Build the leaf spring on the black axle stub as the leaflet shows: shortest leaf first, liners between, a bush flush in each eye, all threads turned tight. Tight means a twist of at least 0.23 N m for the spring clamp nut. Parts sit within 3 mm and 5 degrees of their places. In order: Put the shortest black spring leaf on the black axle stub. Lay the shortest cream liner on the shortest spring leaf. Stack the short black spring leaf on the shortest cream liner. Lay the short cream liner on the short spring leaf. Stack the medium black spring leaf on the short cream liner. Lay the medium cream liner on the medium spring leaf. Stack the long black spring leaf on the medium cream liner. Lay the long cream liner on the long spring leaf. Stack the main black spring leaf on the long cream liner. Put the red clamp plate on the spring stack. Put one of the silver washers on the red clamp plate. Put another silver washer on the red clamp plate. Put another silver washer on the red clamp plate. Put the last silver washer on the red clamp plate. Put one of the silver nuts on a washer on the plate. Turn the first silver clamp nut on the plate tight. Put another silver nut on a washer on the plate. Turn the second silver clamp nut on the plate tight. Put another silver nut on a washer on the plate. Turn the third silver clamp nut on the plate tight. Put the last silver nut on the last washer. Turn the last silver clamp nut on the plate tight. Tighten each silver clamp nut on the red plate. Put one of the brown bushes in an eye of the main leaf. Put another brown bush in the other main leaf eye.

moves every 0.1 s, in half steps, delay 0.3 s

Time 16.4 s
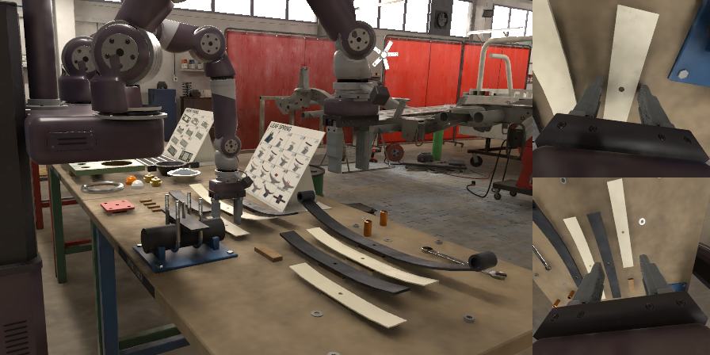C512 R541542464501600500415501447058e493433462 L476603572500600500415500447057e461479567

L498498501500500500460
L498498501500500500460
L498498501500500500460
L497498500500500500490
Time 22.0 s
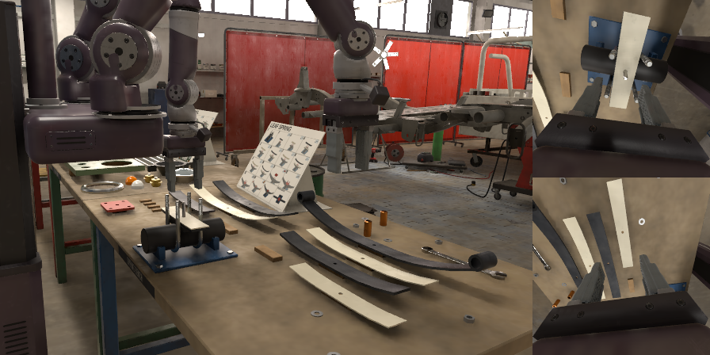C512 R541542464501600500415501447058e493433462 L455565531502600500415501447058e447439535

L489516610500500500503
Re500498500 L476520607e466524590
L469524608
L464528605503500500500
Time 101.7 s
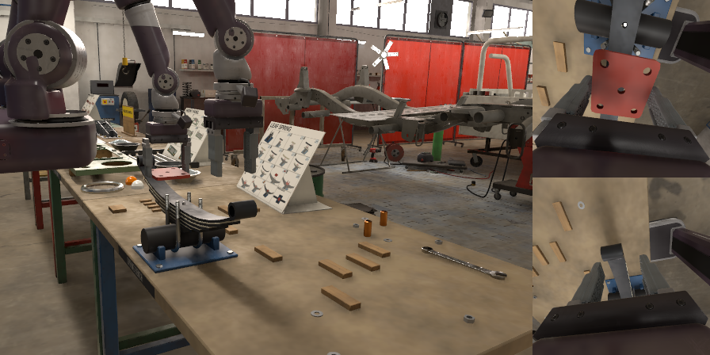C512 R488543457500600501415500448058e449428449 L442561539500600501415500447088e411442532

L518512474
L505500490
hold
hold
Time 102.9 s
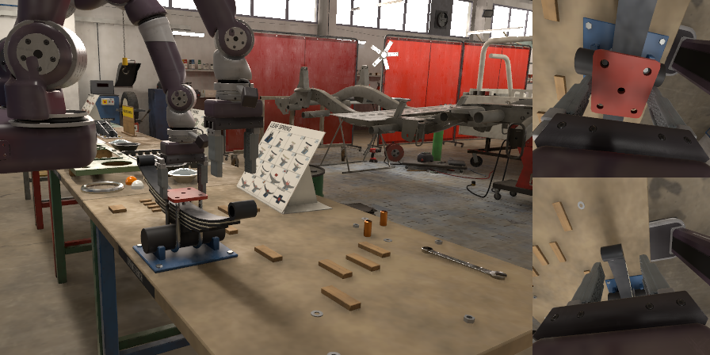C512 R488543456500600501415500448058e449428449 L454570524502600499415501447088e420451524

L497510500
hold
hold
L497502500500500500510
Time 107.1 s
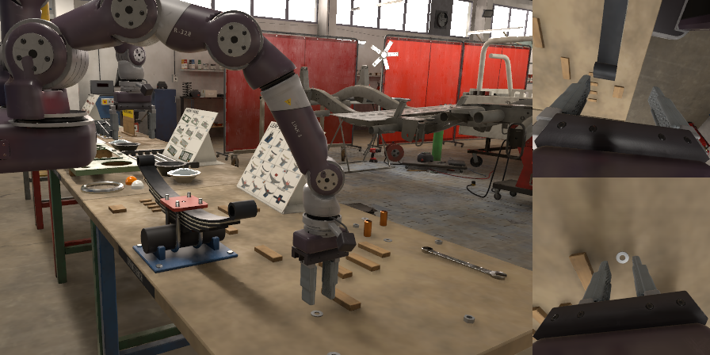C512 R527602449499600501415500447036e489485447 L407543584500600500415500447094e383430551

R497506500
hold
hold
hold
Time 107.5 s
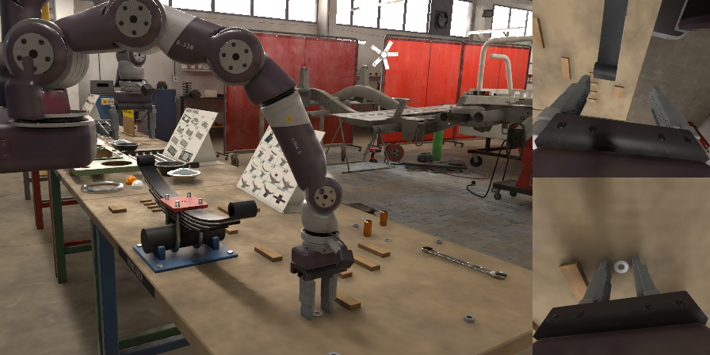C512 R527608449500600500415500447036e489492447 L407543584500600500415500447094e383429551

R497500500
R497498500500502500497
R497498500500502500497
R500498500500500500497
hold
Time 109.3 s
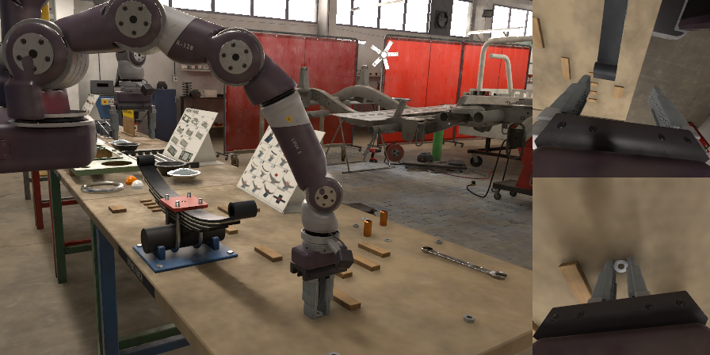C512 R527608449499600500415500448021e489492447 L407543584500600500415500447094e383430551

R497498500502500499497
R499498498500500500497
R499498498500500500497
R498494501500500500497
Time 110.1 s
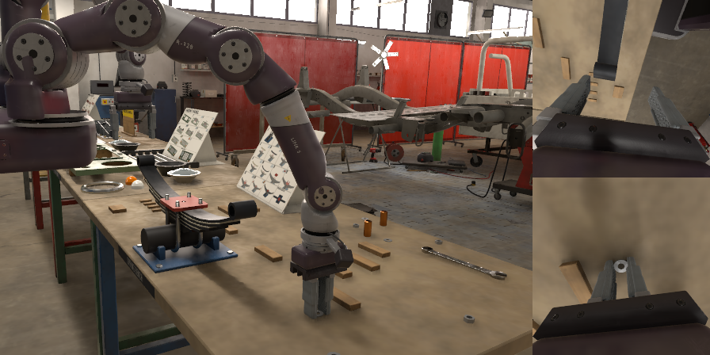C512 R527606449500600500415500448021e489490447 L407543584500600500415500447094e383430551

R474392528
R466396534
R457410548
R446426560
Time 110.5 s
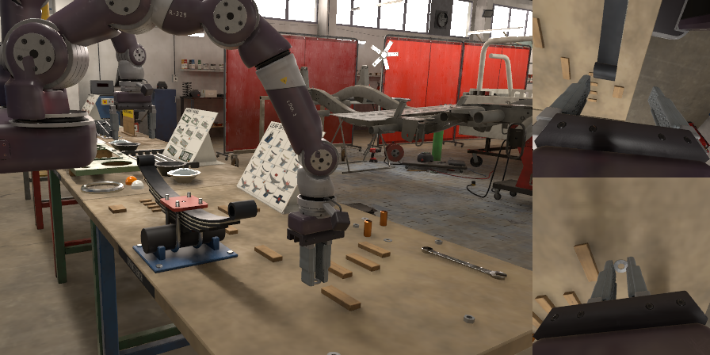C512 R524587452501600500415501448021e485471449 L407543584500600500415500447094e383430551

R433450573
R427470581
R424480586
R425484588
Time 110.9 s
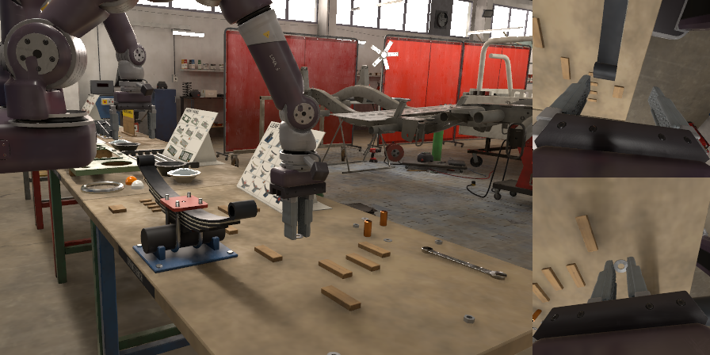C512 R514572464501600500415501448021e476455456 L407543584500600500415500447094e383430551

R425484588
R424486586
R424488586
R424490586
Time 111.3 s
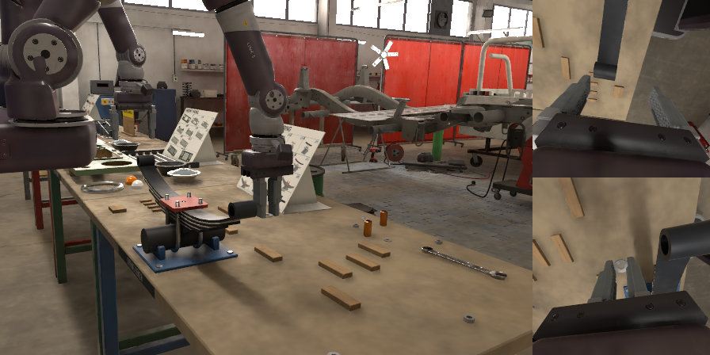C512 R502569479501600499415501448021e470451465 L407543584500600500415500447094e383430551

R424494586
R421496586
R421496586503500503500
R424496586
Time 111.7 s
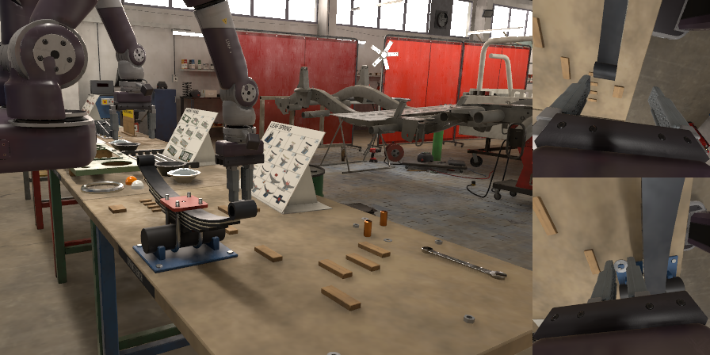C512 R485566499501600499415501448021e458447479 L407543584500600500415500447094e383430551

R424498586
R424498586
R424498586
R427500584501500502497
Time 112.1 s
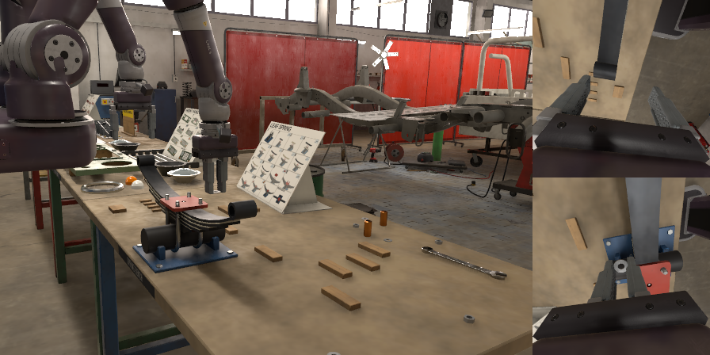C512 R470566517501600499415500448021e448448490 L407543584500600500415500447094e383430551

R440508565501500502497
R458514544501500502497
R479512521501500502497
R492504507501500502497
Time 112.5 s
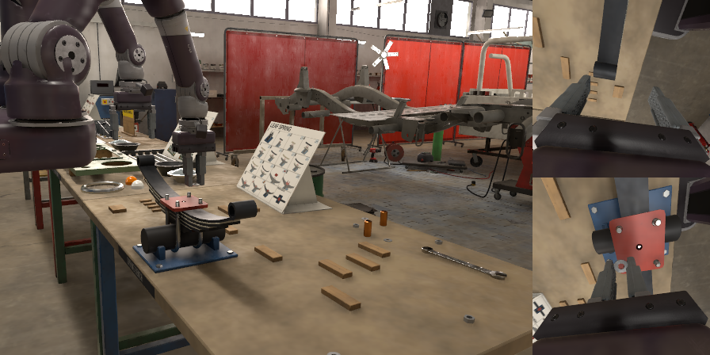C512 R457566533501600499415500448021e441450497 L407543584500600500415500447094e383430551

hold
hold
hold
hold
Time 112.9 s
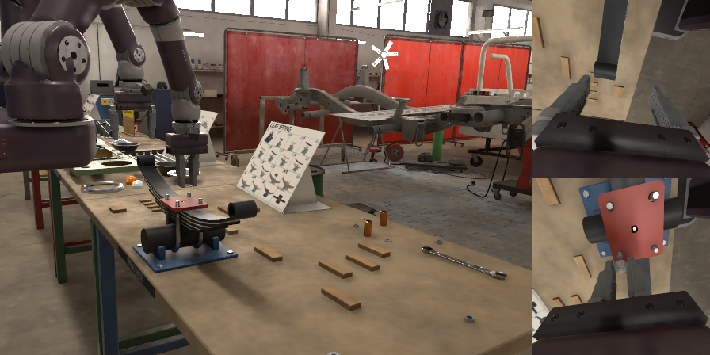C512 R453568537500600499415500448021e438453501 L407543584500600500415500447094e383430551

hold
R502500496
hold
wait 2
R502506490
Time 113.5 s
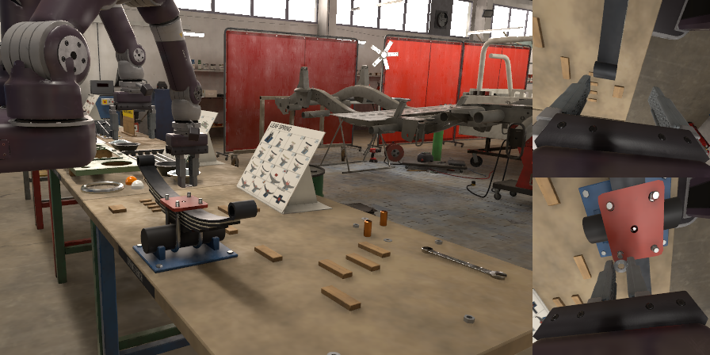C512 R454569537500600499415500448021e438453501 L407543584500600500415500447094e383430551

R505514485
R504512486
R502504493503500500497
hold
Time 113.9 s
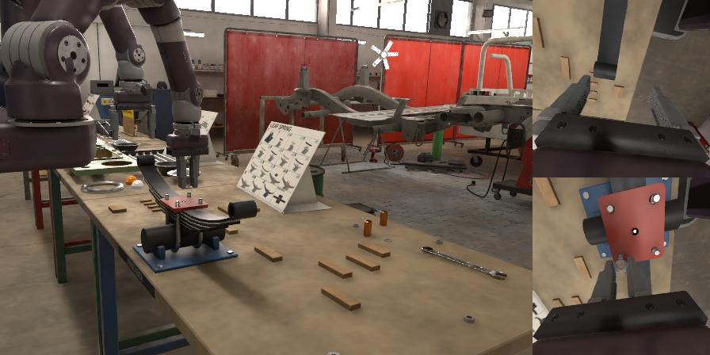C512 R454570536500600499415500448021e438453501 L407543584500600500415500447094e383430551

hold
hold
hold
R499502496
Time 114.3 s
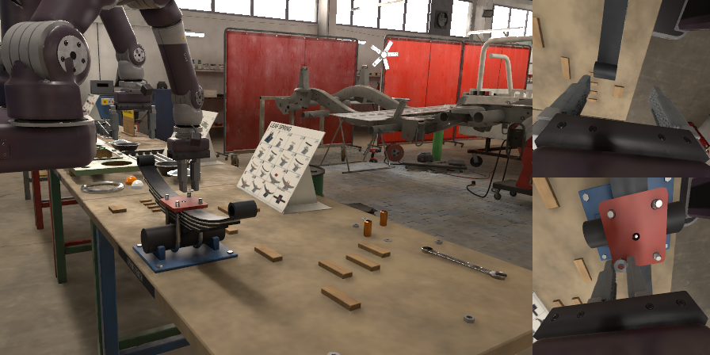C512 R454571535500600501415500448021e439454500 L407543584500600500415500447094e383430551

R499506496
R500510497
R499510498
R499512498
R500512497
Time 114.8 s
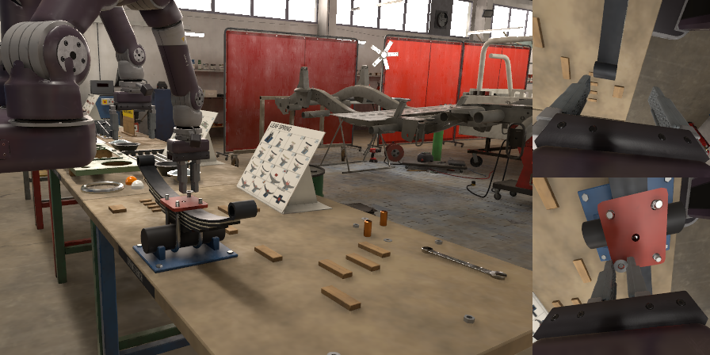C512 R454572535500600500415500448021e439454501 L407543584500600500415500447094e383430551

R500508497
R500502497500500500500
hold
hold
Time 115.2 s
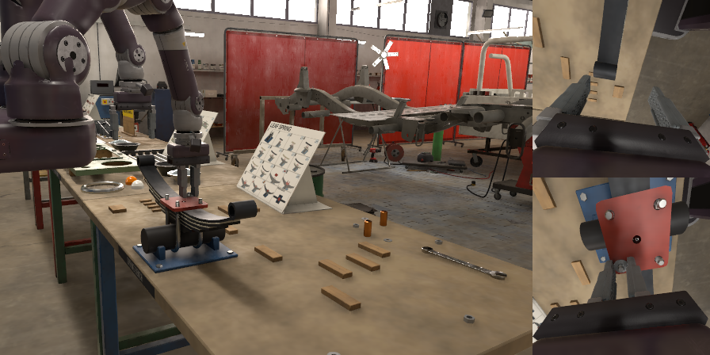C512 R454575535500600500415500448021e440457502 L407543584500600500415500447094e383430551

R499498498500500500511
hold
hold
hold
R500494497
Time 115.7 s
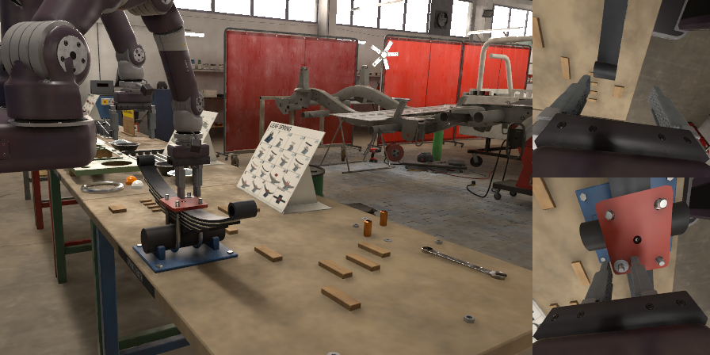C512 R454575535500600500415500448032e440457502 L407543584500600500415500447094e383430551

R500470497
R503446492
R520442465
R539452432
R555464411
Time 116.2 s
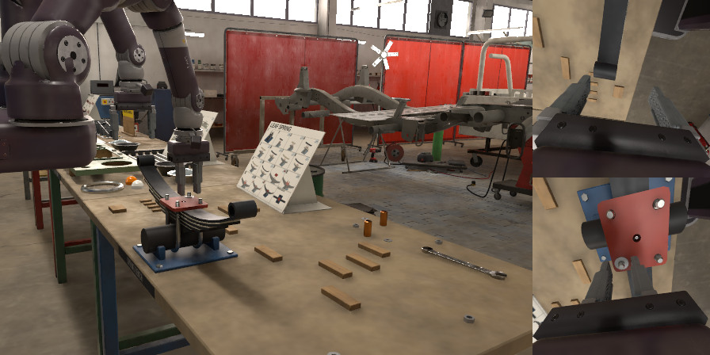C512 R455569535500600500415500448032e439453500 L407543584500600500415500447094e383430551

R561472403
R563478401
R563478401499500498503
R561478403
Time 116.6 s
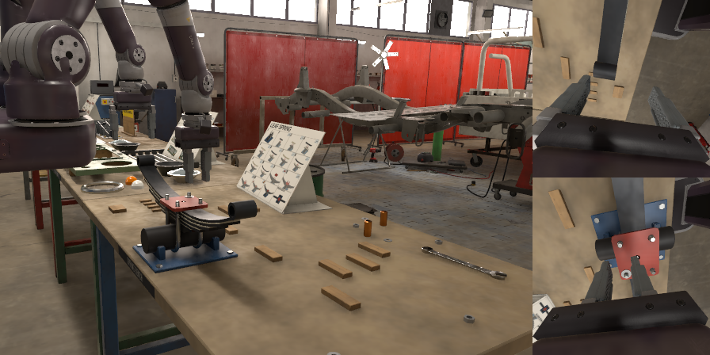C512 R463562522500600501415500448032e442445491 L407543584500600500415500447094e383430551

R562478400
R562478400
R562478400
R563478401
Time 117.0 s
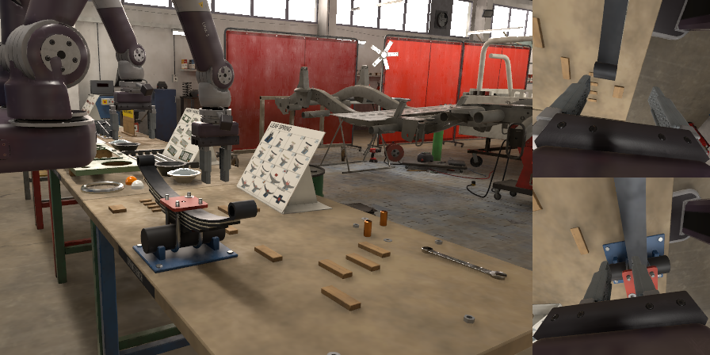C512 R476557502500600501415500448035e449440479 L407543584500600500415500447094e383430551

R563480401
R562486400
R562494400
R563502398
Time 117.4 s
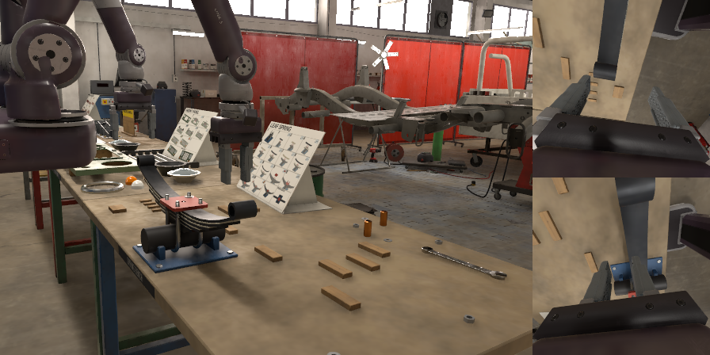C512 R490552480499600501415500448035e456436463 L407543584500600500415500447094e383430551

R563510401497500497503
R558532408
R553554415
R550568420
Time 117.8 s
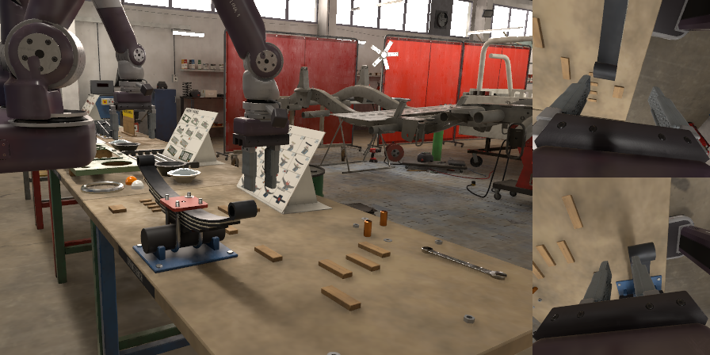C512 R503553460499600501415500448038e463438452 L407543584500600500415500447094e383430551

R550572423
R547574423
R547574423
R547572423
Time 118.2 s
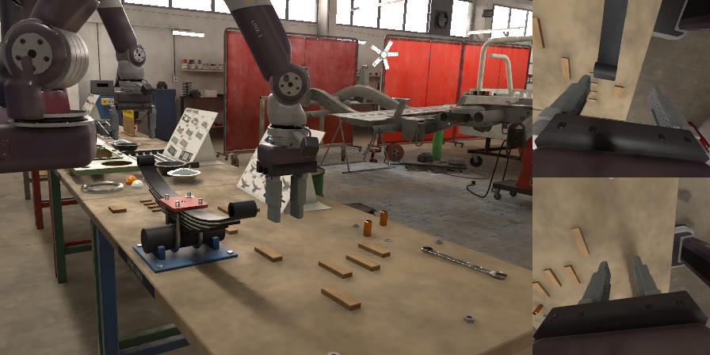C512 R513563445500600501415500448038e471446445 L407543584500600500415500447094e383430551

R548572424
R548574424
R545572427
R537566442
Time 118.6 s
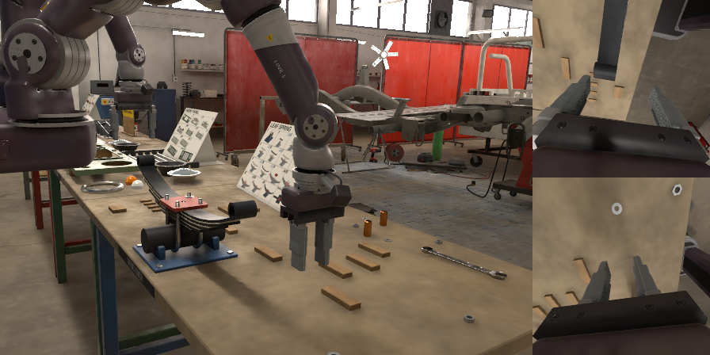C512 R524581428499600501415500448038e483467433 L407543584500600500415501447094e383430551

R523554462
R510530481
R502510493
hold
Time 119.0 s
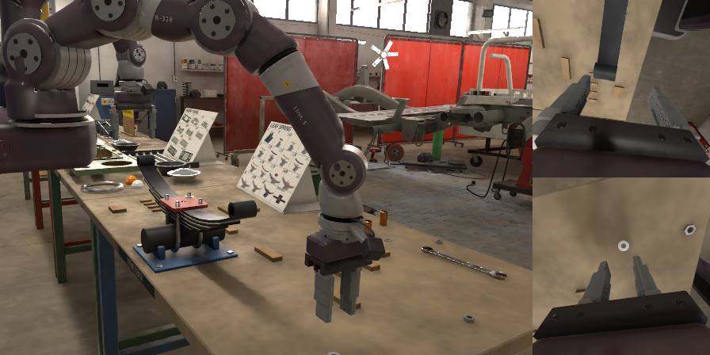C512 R531593416499600501415500448038e487480427 L407543584500600500415501447094e383430551

hold
R498498501
hold
R497498503
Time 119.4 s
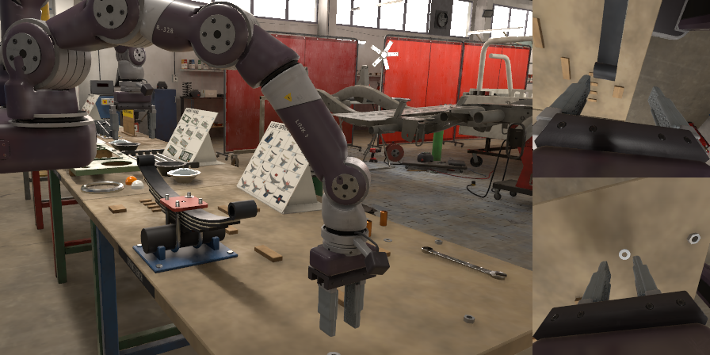C512 R532596415500600501415500448038e488485425 L407543584500600500415500447094e383430551

R498498504
hold
hold
R497496500
hold
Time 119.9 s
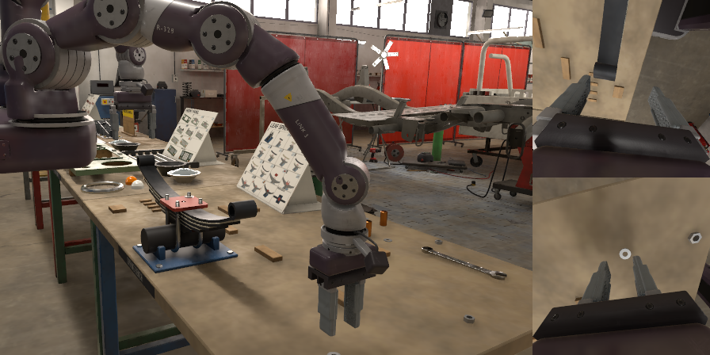C512 R532596415500600500415500448038e488485426 L407543584500600500415500447094e383430551

R494510500
R489536496
R488552495498500501497
R490552495
R495538497
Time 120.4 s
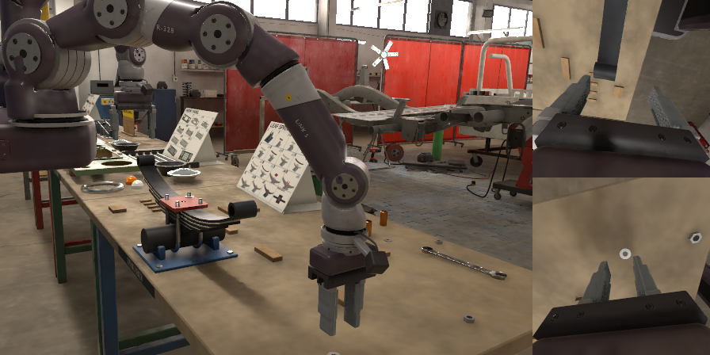C512 R532598415500600500415500448038e488488425 L407543584500600500415500447094e383430551

R496522498
R497508500
hold
hold
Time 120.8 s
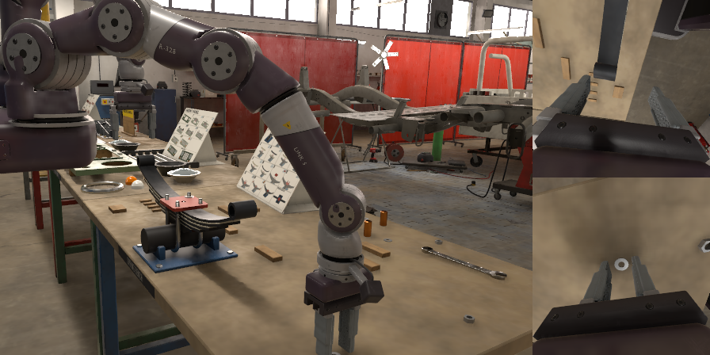C512 R530607414499600500415499448035e488496425 L407543584500600500415500447094e383430551

hold
hold
R498498501499500498497
hold
R498498501500500500497
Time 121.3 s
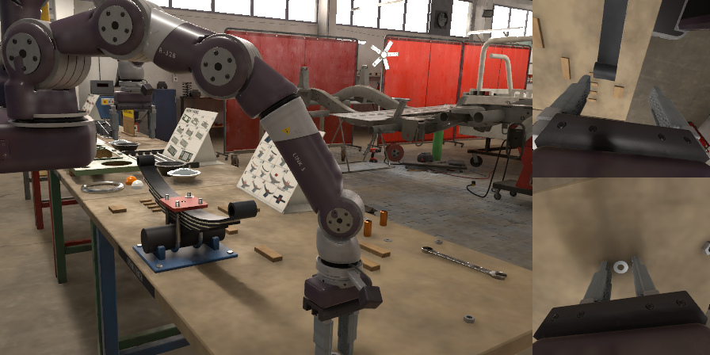C512 R530608414499600500415499448035e488496425 L407543584500600500415500447094e383430551

hold
R497498500500500500497
hold
R497498500502500499497
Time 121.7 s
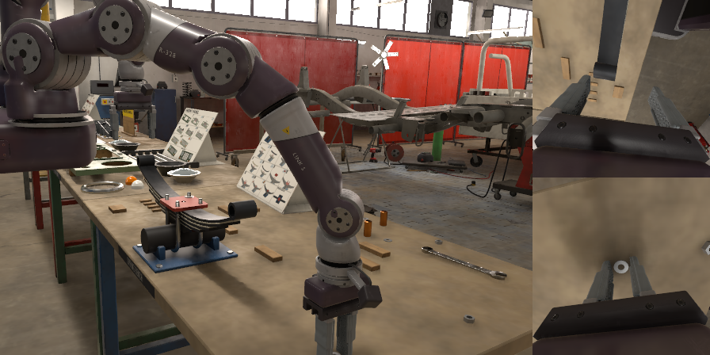C512 R530608414500600500415499448029e488496425 L407543584500600500415500447094e383430551

hold
R497498500500500500497
hold
R498498501500500500497
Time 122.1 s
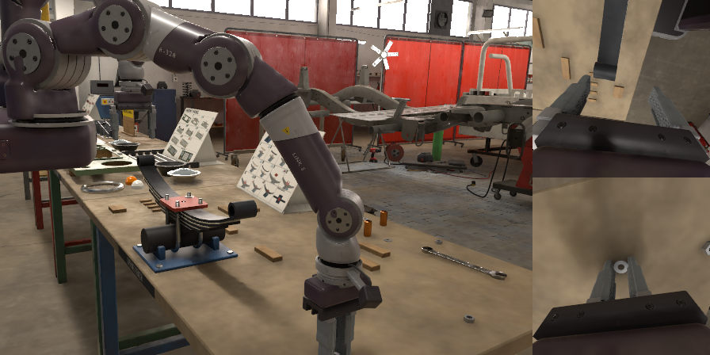C512 R530608414500600500415500448023e488496425 L407543584500600500415500447094e383430551

hold
R497498500500500500497
R497498500500500500497
R497498500500500500497
R497498500500500500497
R497498500500500500497
R498498501499500498497
